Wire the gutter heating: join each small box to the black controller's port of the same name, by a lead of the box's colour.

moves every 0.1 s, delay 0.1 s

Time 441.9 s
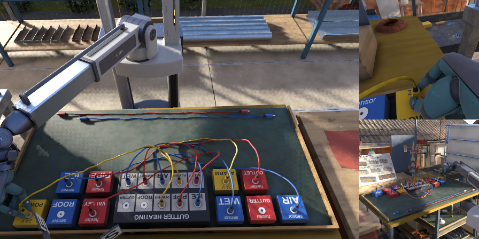C550 R381694321558577474452507413000t515539622i516562622m507532569r492529563l483531556e374656382

Rt502516493i502484495
Rt502520491i503480494
R500501500t503522490i504477493
R500502500499500499500t503521491i504478493
R500504500i503479493
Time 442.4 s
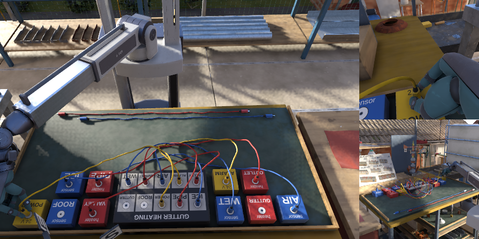C550 R381694321558577474452507413000t515539622i518561622m507532569r492529563l483531556e373657382

R500504500500500501500t502520491i501482494
R501503499502499504500t502518492i501484495
R502502498505499509500t502516493i503485496
R503502498508499514500t501515494i502486496
R504501498509499517500i502487496
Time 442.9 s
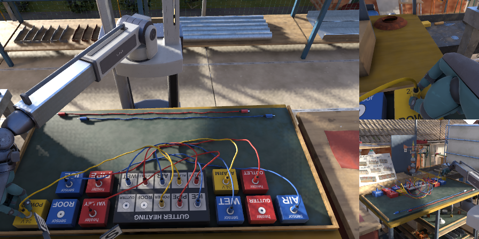C550 R381694321548585479452506412000t516539622i517562622m507532569r492529563l483531556e377653380

R504501498510499518500t500514494
R503501498510499518500
R503501498509499516500i502487497
R501502499505500510500t500513495
R500502499502500504500
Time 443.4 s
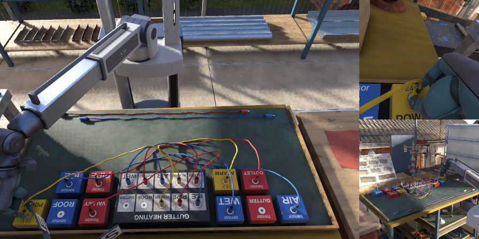C550 R382694321523597493452505412000t515539622i516562622m507532569r492529563l483531556e388647374

hold
hold
R498502500500500495500t501518493i502485496m500500501r500501500l500500502
R497503500500500490500t503529485i504473489m500500502l500500503
R497505500499500494500t505536479i506466484
